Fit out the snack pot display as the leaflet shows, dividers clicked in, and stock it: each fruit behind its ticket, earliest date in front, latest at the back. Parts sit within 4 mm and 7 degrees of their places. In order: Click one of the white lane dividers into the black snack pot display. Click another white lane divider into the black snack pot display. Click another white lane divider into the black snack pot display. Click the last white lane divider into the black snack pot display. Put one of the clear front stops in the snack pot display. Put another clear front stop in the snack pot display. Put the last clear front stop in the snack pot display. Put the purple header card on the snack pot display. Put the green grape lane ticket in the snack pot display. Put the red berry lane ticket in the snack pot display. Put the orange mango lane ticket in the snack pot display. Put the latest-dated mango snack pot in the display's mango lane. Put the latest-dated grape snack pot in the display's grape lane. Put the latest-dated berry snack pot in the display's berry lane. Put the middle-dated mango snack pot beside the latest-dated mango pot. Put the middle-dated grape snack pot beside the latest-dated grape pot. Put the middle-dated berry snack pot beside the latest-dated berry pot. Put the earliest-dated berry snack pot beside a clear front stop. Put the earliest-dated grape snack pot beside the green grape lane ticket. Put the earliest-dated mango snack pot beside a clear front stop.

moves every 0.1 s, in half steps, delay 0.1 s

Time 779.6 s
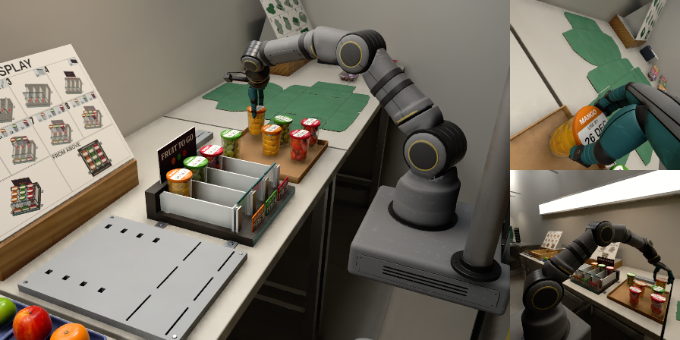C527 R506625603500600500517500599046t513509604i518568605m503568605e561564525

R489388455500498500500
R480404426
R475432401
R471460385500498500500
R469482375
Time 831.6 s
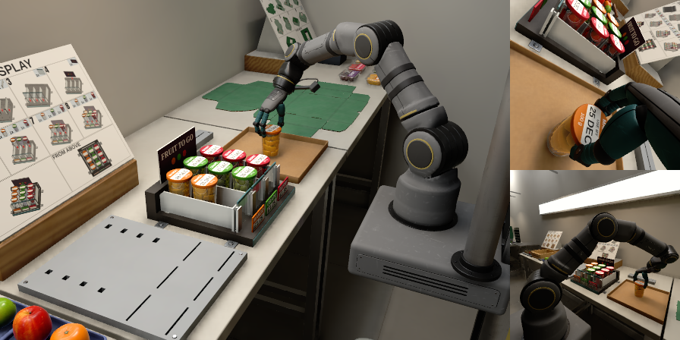C527 R516632574500600500422500437046t513510604i518569605m503568605e571560529

R500468500
R500434497
R499398490
R496384479
R487386453500498500500
R479404425
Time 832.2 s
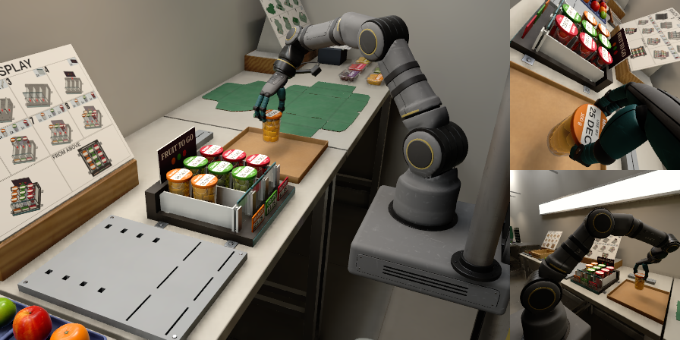C527 R516617573500600500422500437046t513510604i518569605m503568605e573556525

R472436398500496500500
R466464381500496500500
R465484374500494500500
R463492373
R463496370497494500500
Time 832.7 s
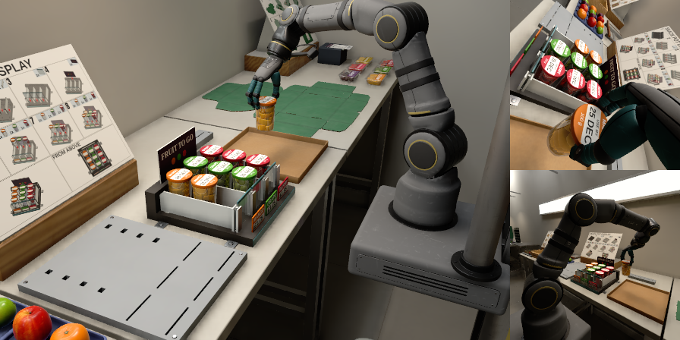C527 R510604552500600501424501436046t513510604i518569605m503568605e578547512

R463498370
R463500370500494500500
R465500371500496500500
R465498371500496500500
R465498371499496501500
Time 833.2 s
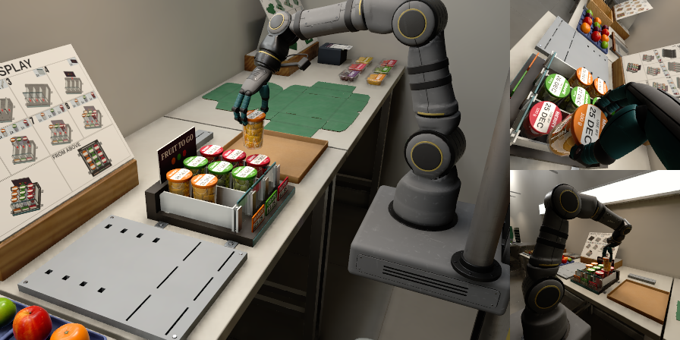C527 R502604524500600501426501433046t513510604i518569605m503568605e583543501

R463498370499494501500
R465500371
R463506373500494500500
R466518381
R473538408500496500500
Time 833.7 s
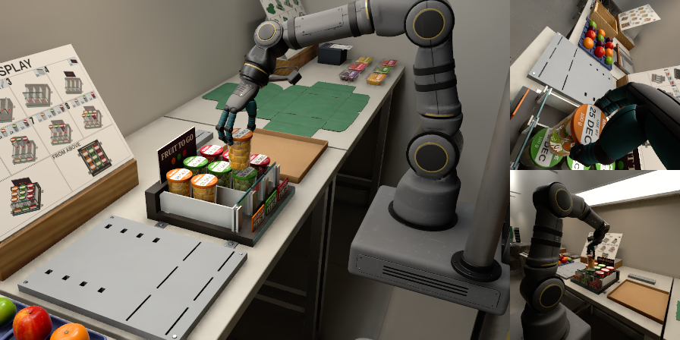C527 R494604496500600501428500430046t513510604i518569605m503568605e585542495

R483550438t500521497m501492499
R492542469
hold
hold
hold
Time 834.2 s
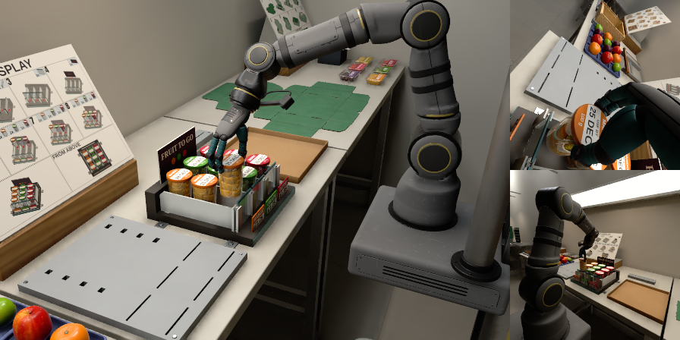C527 R490612482500600501429501429046t512510604i518569605m504568605e581542494

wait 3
R500498503
hold
hold
R501524507500498503500
R501550510499498504500
R501572510499498504500
R500574508
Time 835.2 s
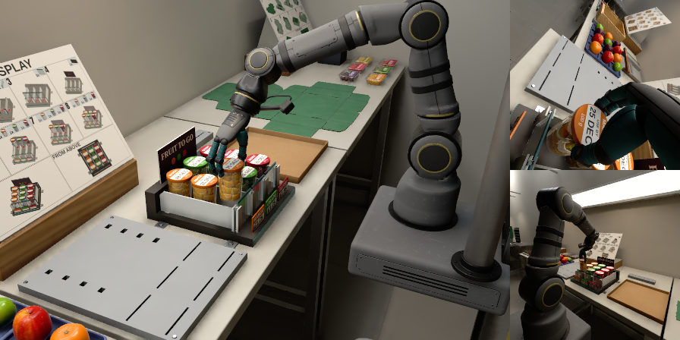C527 R490616483499600501430500429046t512510604i518569605m504568605e580543495

R501560504
R501542501
hold
R501508501t502521496
hold
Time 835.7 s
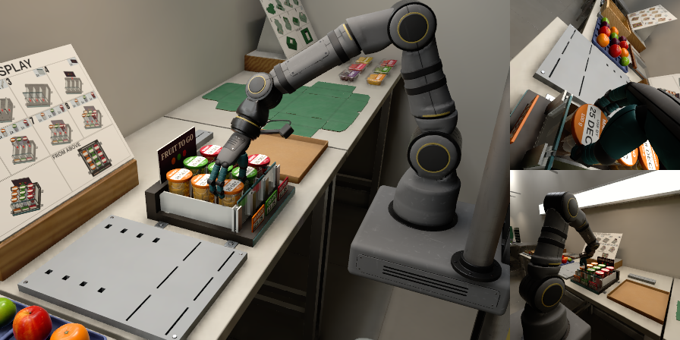C527 R490628483498600500430498428046t512510604i518569605m504568605e576544497

hold
R499498501
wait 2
R501500501
Rt502518498i499488499m500493499
Rt501507500i500495500m500497500
Rt500499500i500501500m500501500
R499502501i500501500
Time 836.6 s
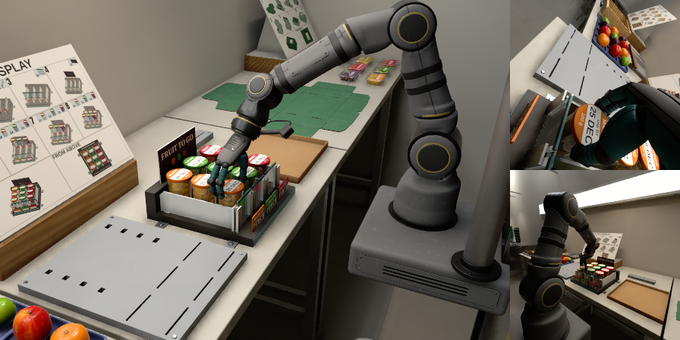C527 R491628483498600500430498428049t512508604i518570605m503569606e576544497

Rt500499500i500502500m500502500
Rt500498500i500502500m500502500
Rt500496500i500504500m500505500
Rt500493500i500507500m500508500
hold
Ri500503500
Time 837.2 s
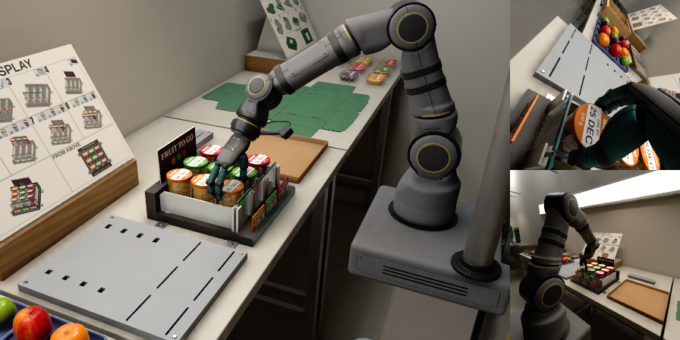C527 R490628483498600500430498428059t512504604i518575605m503574606e576544497

R501498501
hold
R501496501
hold
R499496501
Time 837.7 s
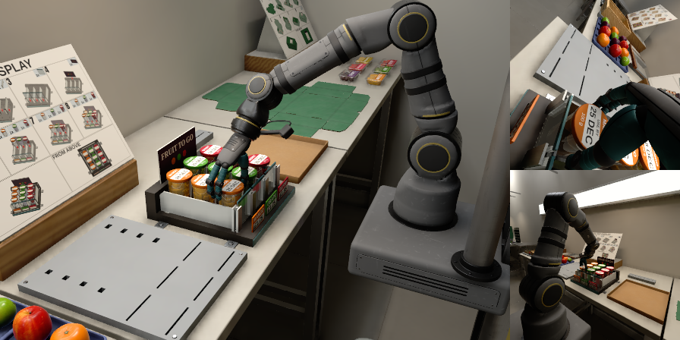C527 R491628483498600500430498428066t512500604i518578605m503578606e576544497

hold
hold
hold
R501470501
R501440507500502500500
R504414524500506500500
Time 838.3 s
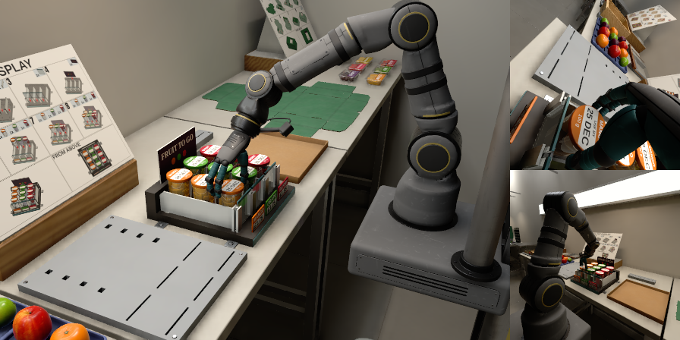C527 R490625484498600500430498428066t512500604i518578605m503578606e577544497

R508408545501514499500
R514418574503522494500
R518434595503530492500
R520448610503534492500
R521456615503536492500
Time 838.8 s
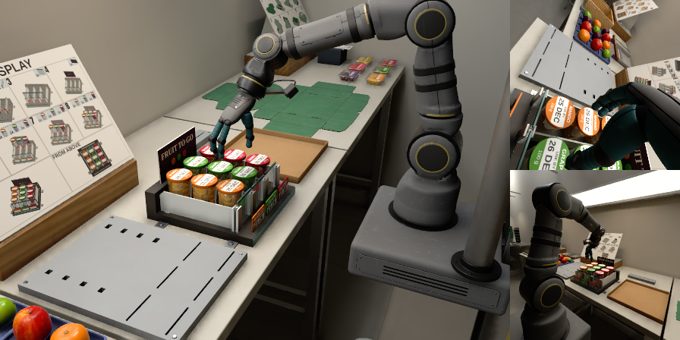C527 R493608496501600502421501439066t512500604i518578605m503578606e585542495

R520458616503534492500
R520460613503534492500
R517464599501530493500
R514470579503526494500
R508482551501516496500
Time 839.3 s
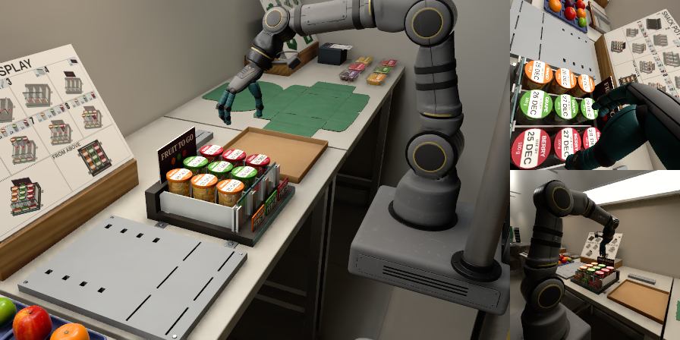C527 R497599520507600502408507460066t512500604i518578605m503578606e586542496

hold
hold
hold
hold
hold
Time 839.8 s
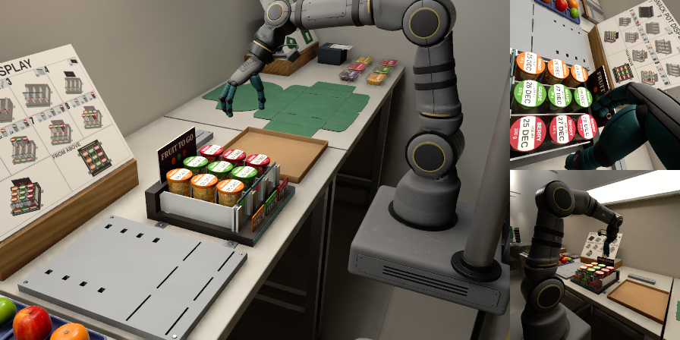C527 R498598524508600502407509465066t512500604i518578605m503578606e586542497

hold
hold
R500500500
hold
hold
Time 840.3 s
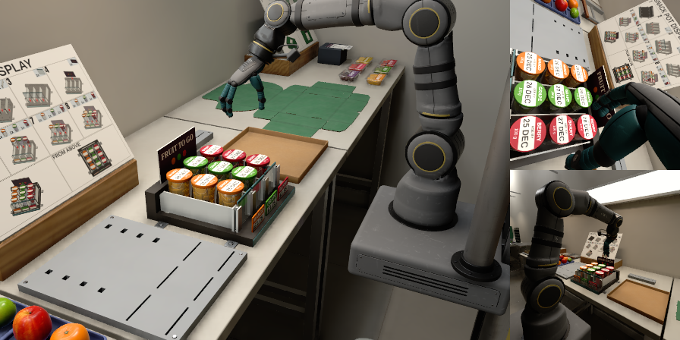C527 R498598524508600503407509465066t512500604i518578605m503578606e586542497

done
